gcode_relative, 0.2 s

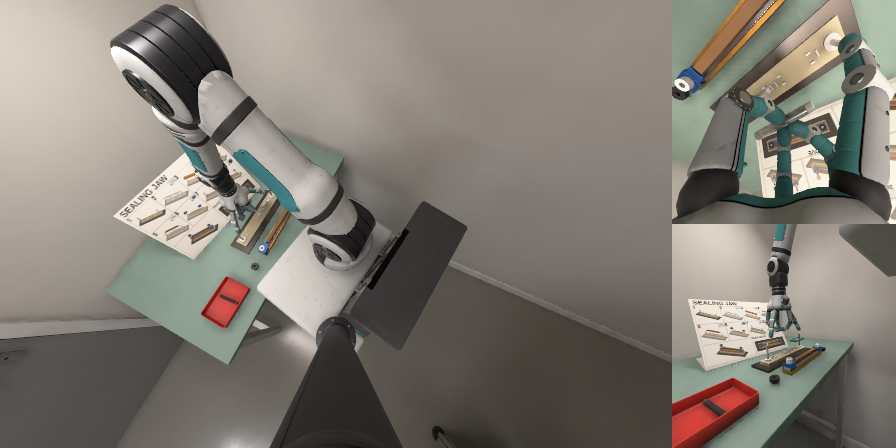R 487 46 120, 0 -1 -100, 99 17 0, 9, tips 0 -12 131, 89 -29 145, 7 11 132, -7 10 132, -96 -31 142. Base. Camera -25 142 927, 21 -29 -93, -81 -59 0

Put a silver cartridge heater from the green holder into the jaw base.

G91 G1 X-13.2 Y22.0 Z-31.4 A-0.1 B-0.5 C0.4 S0.0
